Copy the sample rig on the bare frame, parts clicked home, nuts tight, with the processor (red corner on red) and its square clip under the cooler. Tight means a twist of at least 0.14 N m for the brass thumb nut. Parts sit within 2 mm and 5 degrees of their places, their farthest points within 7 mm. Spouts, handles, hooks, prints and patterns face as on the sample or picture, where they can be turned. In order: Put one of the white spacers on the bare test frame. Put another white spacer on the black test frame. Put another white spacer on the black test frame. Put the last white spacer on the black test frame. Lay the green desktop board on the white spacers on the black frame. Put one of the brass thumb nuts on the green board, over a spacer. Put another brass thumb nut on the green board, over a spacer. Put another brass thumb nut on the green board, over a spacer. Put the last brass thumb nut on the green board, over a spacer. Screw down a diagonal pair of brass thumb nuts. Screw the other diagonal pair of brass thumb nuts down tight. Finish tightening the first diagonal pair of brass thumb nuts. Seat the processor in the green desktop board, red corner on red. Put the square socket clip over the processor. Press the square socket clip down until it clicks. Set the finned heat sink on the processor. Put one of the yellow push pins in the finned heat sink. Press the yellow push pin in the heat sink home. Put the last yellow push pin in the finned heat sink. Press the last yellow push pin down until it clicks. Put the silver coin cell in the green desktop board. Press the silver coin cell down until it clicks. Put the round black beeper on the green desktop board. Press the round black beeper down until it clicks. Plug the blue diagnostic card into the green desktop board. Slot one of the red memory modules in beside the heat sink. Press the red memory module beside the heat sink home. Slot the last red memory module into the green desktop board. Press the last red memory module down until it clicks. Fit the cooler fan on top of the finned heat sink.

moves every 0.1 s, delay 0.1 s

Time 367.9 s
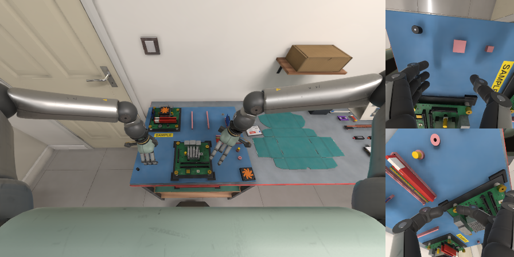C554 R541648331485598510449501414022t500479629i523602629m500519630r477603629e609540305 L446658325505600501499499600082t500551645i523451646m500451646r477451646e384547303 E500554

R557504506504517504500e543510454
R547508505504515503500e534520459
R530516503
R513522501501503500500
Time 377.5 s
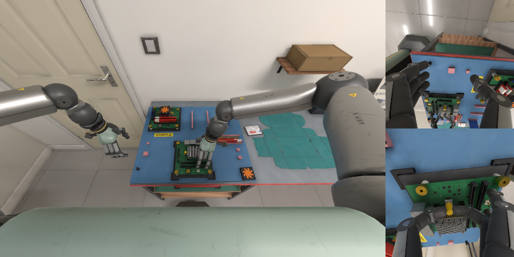C554 R512659326478597496500496400007t500486628i523578645m500511630r477578645e591553317 L415638327518598501499499600082t500551645i523451646m500451646r477451646e360542272 E500554

hold
Rt500518488m500472480 L501499500
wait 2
R502504498
R502501498e498498501
hold
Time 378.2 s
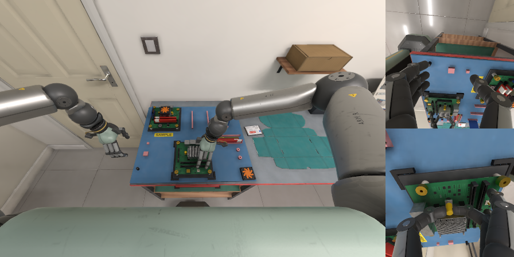C554 R512659326478597496500496400007t500486628i523578645m500511630r477578645e591553317 L415638327518598501499500600082t500551645i523451646m500451646r477451646e360542272 E500554

hold
R502501498
hold
Rt500514491m500478485
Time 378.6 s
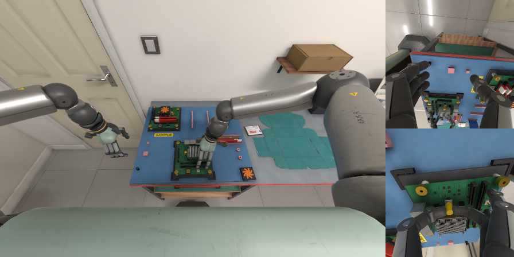C554 R512659325478597496500496400007t500486629i523578645m500511630r477578645e591552317 L415638327518598501500500600082t500551645i523451646m500451646r477451646e360542272 E500554

Rt500505497m500491496
Rt500499500m500499500
Rm500501500
R501501499t500499500
Rt500499500m500501500
Rt500497500m500502500
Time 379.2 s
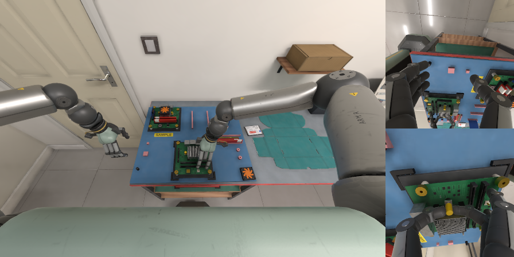C554 R512659325478597495500495400010t500485628i523578645m500512630r477578645e591552317 L415638327518598501500500600082t500551645i523451646m500451646r477451646e360542272 E500554

Rt500494500i500508496m500506500r500508496
Rt500493500i500514492m500507500r500516491
Rt500497500i500516490m500505500
Ri500513491m500502500r500513492
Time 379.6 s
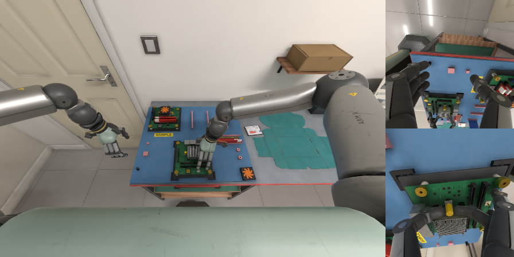C554 R512659325478597495500495400021t500479628i523587640m500518630r477588640e591552317 L415638327518598501499500600082t500551645i523451646m500451646r477451646e360542271 E500554

Ri500511492r500510493
R501499499t500501501i500509493r500508494
R501495499i500506496r500506495
R501491499m500499500
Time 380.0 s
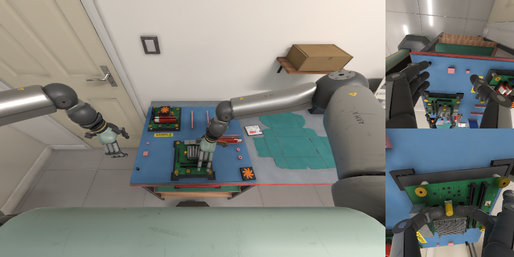C554 R512659325478597495500495400022t500480629i523600631m500519630r477600632e591552317 L415638327518598501500500600082t500551645i523451646m500451646r477451646e360542271 E500554

R501488499i500501499
R501487499
R501490499
Ri500501499
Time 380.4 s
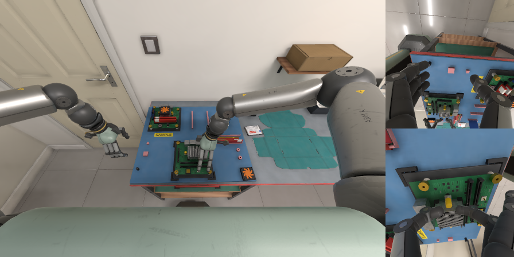C554 R512654325478597495500495400020t500480629i523602630m500518630r477602630e592549316 L415638327518598501500500600082t500551645i523451646m500451646r477451646e360542271 E500554

hold
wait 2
Rt500504500m500497501
Rt500505500m500496501
Rm500495500
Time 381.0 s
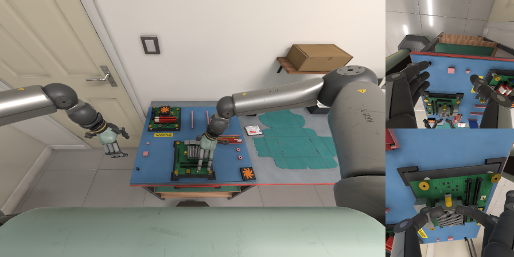C554 R512654325478597495500495400018t500481629i523602629m500517631r477602630e592549316 L415638327518598501500500600082t500551645i523451646m500451646r477451646e360542271 E500554

Rt500504500m500495500
Rt500504500m500495500
Rm500495500
Rt500504499m500495500
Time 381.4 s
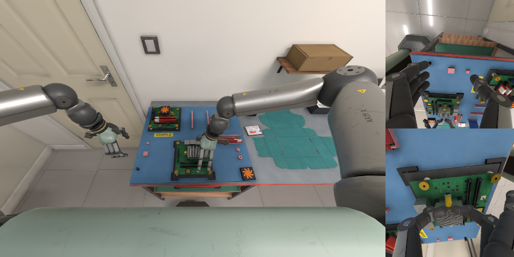C554 R512654325478597495500495400008t500486630i523602629m500511631r477602630e592549316 L415638327518598501500500600082t500551645i523451646m500451646r477451646e360542271 E500554

Rt500504499m500495500
Rt500504500m500495500
Rt500504500
R501500499500500496500t500504500
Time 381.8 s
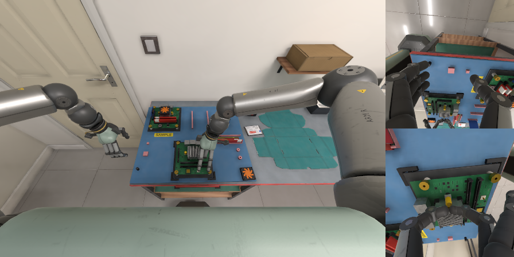C554 R512654325478597495500495400000t500490629i523602629m500506631r477602630e592549316 L415638327518598501500500600082t500551645i523451646m500451646r477451646e360542271 E500554

R500500499500500491500t500500499m500498499
R499500499501499486500t500502498i500497503m500495497r500498502
R499501498502499483500i500495504r500494505
R500504498502500486500i500494505
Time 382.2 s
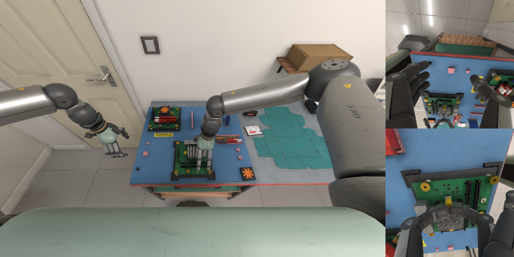C554 R512654325493600496500496400000t500491629i523602630m500505631r477602630e583547319 L415638327517598501499500600082t500551645i523451646m500451646r477451646e360542271 E500554

R501507499i500494505m500496498r500495504
R502510499500500499500i500494504r500495503
R503513498t500502499m500495498r500496503
R503516498t500504499i500495504m500492497r500494504
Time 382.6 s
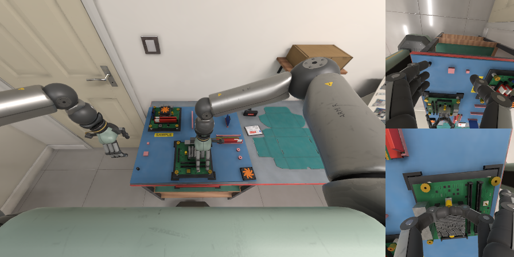C554 R512656326502600497500497400000t500491627i523594636m500505629r477594636e574547322 L415638327518598501500499600082t500551645i523451646m500451646r477451646e361542272 E500554

R502518498t500504500i500494504m500491497r500493504
R501516498i500493504m500492498r500493504
Ri500494504r500493504
Ri500493504r500494503
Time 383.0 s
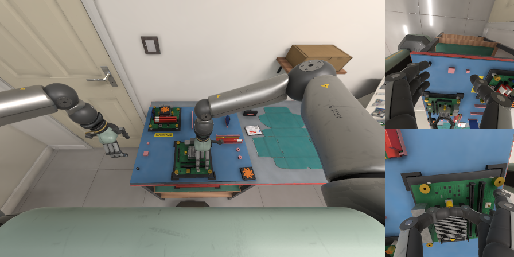C554 R512658327502600498500498400000t500492625i523587640m500505627r477587640e573548323 L415638327518598501499499600082t500551645i523451646m500451646r477451646e361542273 E500554

Ri500493504r500494503
Ri500496502r500494503
R503510497t500502502i500501500m500493500r500498501
R503504497t500498503i500510494m500500502r500508496e499500500
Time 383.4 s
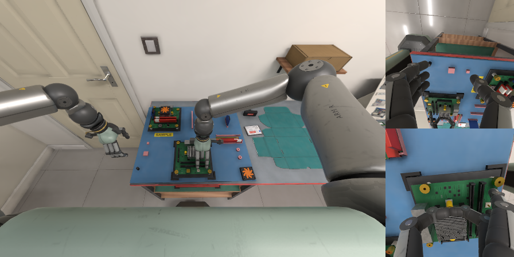C554 R512658327502600497500497400000t500492625i523581644m500505627r477581643e573548323 L415638328518598501500499600082t500551645i523451646m500451646r477451646e360542273 E500554

R503498497t500492504i500514491m500509504r500515491e500495500
R502491497t500491503i500513491m500512503r500519488
R502485498t500492503i500512491m500512503r500515489
R501483498i500510492m500506501
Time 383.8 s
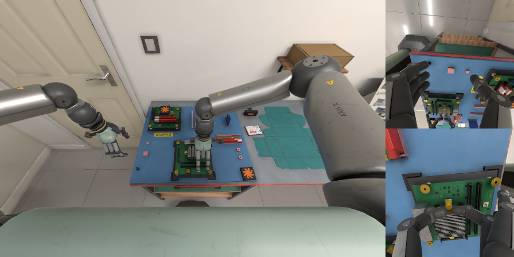C554 R512654325502600497500497400009t500486628i523595636m500512630r477596634e573545322 L415638327518598500500500600082t500551645i523451646m500451646r477451646e360541271 E500554

R501488498r500504496
Rt500499500
Ri500501499
hold
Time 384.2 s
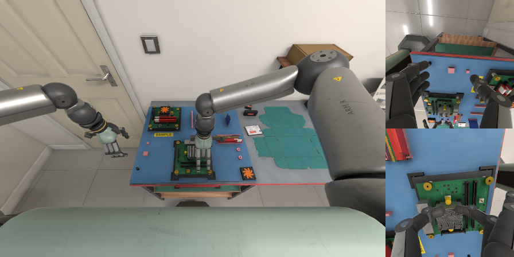C554 R512651325502600497500497400016t500483629i523603629m500516631r477602629e574543322 L415638327518598501499499600082t500551645i523451646m500451646r477451646e360542271 E500554

hold
hold
R501488499
R501477499
R501472499
